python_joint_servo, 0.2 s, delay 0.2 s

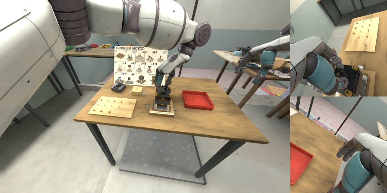R joints -13 105 64 108 83 -70 37, 727 -449 219, -1 0 -100, 100 -5 -1, 90, tips 22 3 153, 34 113 155, 9 113 154. L joints 149 5 -109 79 125 -115 -165, 696 -60 151, 0 0 -100, 60 -80 0, 22, tips 29 -36 152, 34 -79 154, 8 -77 154. Torso joints 278. Base. Head 4 38. Camera 265 6 419, 79 6 -61, 7 -100 0
right.servo_j([-0.219, 1.834, 1.119, 1.889, 1.442, -1.230, 0.645])
right.gripper.move(0.090)
right.move_thumb(0.022, 0.003, 0.153)
right.move_index(0.034, 0.113, 0.155)
right.move_middle(0.009, 0.113, 0.154)
left.servo_j([2.606, 0.094, -1.909, 1.373, 2.184, -2.008, -2.886])
left.gripper.move(0.022)
left.move_thumb(0.029, -0.036, 0.152)
left.move_index(0.034, -0.079, 0.154)
left.move_middle(0.008, -0.077, 0.154)
torso.move(0.278)
base.move(0.000, 0.000, 0.000)
head.move(0.075, 0.661)

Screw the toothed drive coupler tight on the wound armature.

right.move_index(0.034, 0.114, 0.155)
left.servo_j([2.607, 0.094, -1.907, 1.375, 2.181, -2.010, -2.895])
left.gripper.move(0.023)
left.move_index(0.034, -0.080, 0.154)
left.move_middle(0.008, -0.078, 0.154)
